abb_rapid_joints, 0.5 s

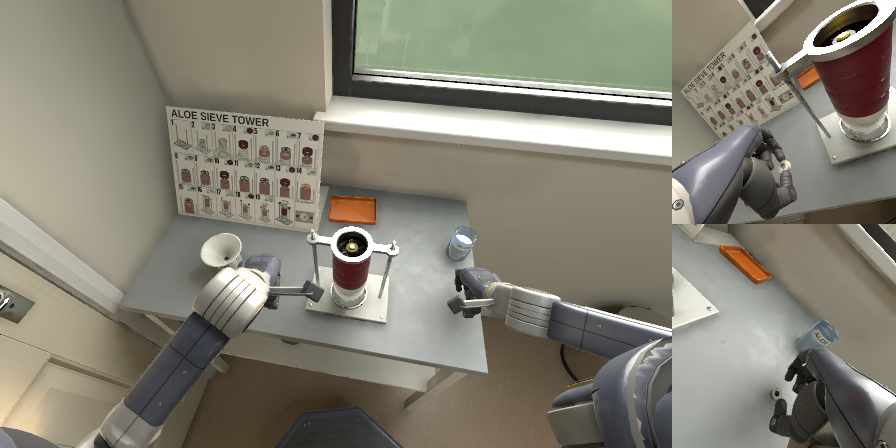R joints 88 76 -136 110 9 -36 79, 377 -327 20, 0 1 -100, 100 -9 0, 15, tips 17 26 107, 17 69 108, 6 44 74, -10 40 66, -22 39 60. L joints 60 20 -98 124 -4 -92 41, 387 91 120, 0 0 -100, -100 3 0, 6, tips 18 -31 106, 18 -60 108, 6 -44 67, -10 -41 60, -22 -41 54. Torso joints 608. Base. Head -5 52. Camera 107 -8 683, 62 -5 -78, -9 -100 0
T_ROB_R: MoveAbsJ [88.0,76.1,-136.1,110.2,9.1,-35.8,78.6], vmax, fine, tool0;
T_ROB_R: g_MoveTo 15.3;
T_ROB_R: Set_thumb [16.9,25.8,106.6];
T_ROB_R: Set_index [17.4,68.6,107.8];
T_ROB_R: Set_middle [6.1,43.6,74.1];
T_ROB_R: Set_ring [-9.9,40.1,66.0];
T_ROB_R: Set_little [-21.6,39.0,59.6];
T_ROB_L: MoveAbsJ [60.2,19.9,-98.4,123.7,-4.0,-91.6,40.9], vmax, fine, tool0;
T_ROB_L: g_MoveTo 5.7;
T_ROB_L: Set_thumb [17.5,-31.3,106.5];
T_ROB_L: Set_index [18.1,-60.4,107.8];
T_ROB_L: Set_middle [6.3,-43.6,67.2];
T_ROB_L: Set_ring [-10.2,-41.0,60.2];
T_ROB_L: Set_little [-21.5,-40.6,54.3];
Set_torso [608.3];
Set_base [0.0,0.0,0.0];
Set_head [-5.1,51.6];

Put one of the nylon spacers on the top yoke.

T_ROB_R: MoveAbsJ [88.1,75.9,-136.2,110.0,9.0,-35.7,78.6], vmax, fine, tool0;
T_ROB_R: g_MoveTo 15.2;
T_ROB_R: Set_thumb [16.6,26.1,106.0];
T_ROB_R: Set_index [16.5,68.2,107.6];
T_ROB_R: Set_middle [6.1,43.6,74.2];
T_ROB_R: Set_ring [-9.9,40.2,65.2];
T_ROB_R: Set_little [-21.4,39.0,59.7];
T_ROB_L: MoveAbsJ [33.3,36.8,-66.2,125.1,20.1,-102.7,34.3], vmax, fine, tool0;
T_ROB_L: g_MoveTo 3.2;
T_ROB_L: Set_thumb [17.3,-32.0,105.9];
T_ROB_L: Set_index [18.6,-57.6,106.7];
T_ROB_L: Set_middle [6.3,-43.6,67.4];
T_ROB_L: Set_ring [-10.4,-41.1,60.2];
T_ROB_L: Set_little [-21.1,-40.4,54.6];
Set_torso [609.5];
Set_base [-0.1,0.1,0.0];
